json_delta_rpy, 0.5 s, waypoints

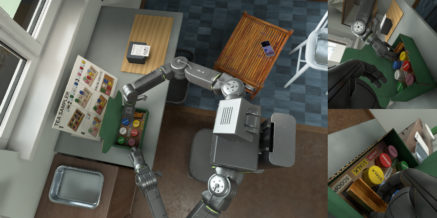R 592 -85 882, 15 -14 -98, 2 99 -14, 22, tips 12 20 104, 20 54 105, 5 55 105, -8 36 47, -18 35 43. L 489 159 1004, 49 4 -87, -34 93 -15, 46, tips 13 -10 104, 20 -69 105, 5 -69 105, -9 -34 56, -18 -33 50. Base. Camera 222 199 2095, 15 -27 -95, -98 -19 -10

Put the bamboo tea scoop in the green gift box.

{"right": {"position": {"x": -0.1, "y": -1.0, "z": -18.4}, "rotation": {"roll": 0.0, "pitch": -0.1, "yaw": 0.0}, "grip": 0.08, "thumb": {"thumb_x": 0.6, "thumb_y": 10.4, "thumb_z": -2.1}, "index": {"index_x": -0.8, "index_y": -5.5, "index_z": -1.4}, "middle": {"middle_x": 0.3, "middle_y": -4.2, "middle_z": -2.2}, "ring": {"ring_x": -0.1, "ring_y": 0.2, "ring_z": 0.0}, "little": {"little_x": 0.3, "little_y": 0.0, "little_z": -0.1}}, "left": {"position": {"x": 0.1, "y": 0.2, "z": -0.1}, "rotation": {"roll": 0.1, "pitch": 0.0, "yaw": 0.0}, "grip": 0.58, "thumb": {"thumb_x": -0.2, "thumb_y": 0.0, "thumb_z": 0.0}, "index": {"index_x": 0.0, "index_y": -0.1, "index_z": 0.0}, "middle": {"middle_x": 0.0, "middle_y": 0.7, "middle_z": 0.0}, "ring": {"ring_x": -0.1, "ring_y": -0.1, "ring_z": -0.5}, "little": {"little_x": 0.2, "little_y": -0.1, "little_z": 0.0}}}
